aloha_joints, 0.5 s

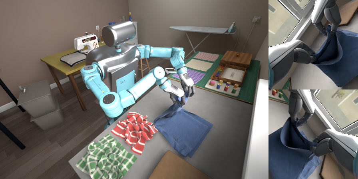R joints 96 20 -76 104 47 -85 62, 574 -11 945, 11 0 -99, 95 28 10, 0, tips 17 49 120, 21 61 126, 4 57 124. L joints 96 40 -76 111 54 -74 51, 580 112 945, 11 0 -99, -93 36 -10, 0, tips 13 -49 123, 22 -60 125, 4 -61 124. Torso joints 202. Base. Camera 780 -563 1461, -57 58 -58, 75 66 -7
[1.675, 0.694, -1.323, 1.942, 0.948, -1.297, 0.884, 0.00, 0.013, -0.049, 0.123, 0.022, -0.060, 0.125, 0.004, -0.061, 0.124, 1.670, 0.355, -1.324, 1.807, 0.816, -1.482, 1.087, 0.00, 0.017, 0.049, 0.120, 0.021, 0.061, 0.126, 0.004, 0.057, 0.124, 0.202, 0.000, 0.000, 0.000]

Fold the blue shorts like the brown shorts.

[1.655, 0.570, -1.338, 1.623, 1.006, -1.193, 0.711, 0.00, 0.021, -0.085, 0.101, 0.020, -0.034, 0.113, 0.004, -0.048, 0.118, 1.644, 0.300, -1.328, 1.537, 0.834, -1.364, 0.968, 0.00, 0.020, 0.076, 0.104, 0.020, 0.032, 0.112, 0.005, 0.047, 0.119, 0.202, 0.000, 0.000, 0.000]
